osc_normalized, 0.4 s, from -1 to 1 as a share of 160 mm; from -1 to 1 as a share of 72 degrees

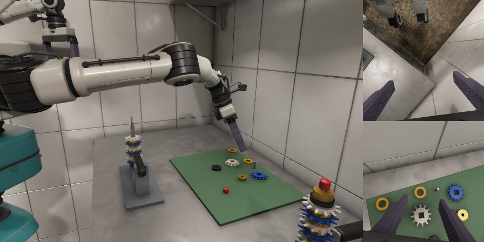R 570 -586 941, 13 -39 -91, -94 -33 1, 67. L 427 107 1200, 0 0 -100, 0 100 0, 128. Base. Camera -247 -697 1272, 88 38 -29, 39 -92 -1

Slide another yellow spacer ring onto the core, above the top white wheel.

[0.102, -0.181, -0.181, -0.004, -0.004, 0.006, -0.05, 0.000, 0.000, 0.000, 0.000, 0.000, 0.000, -1.00, 0.000, 0.000, 0.000]
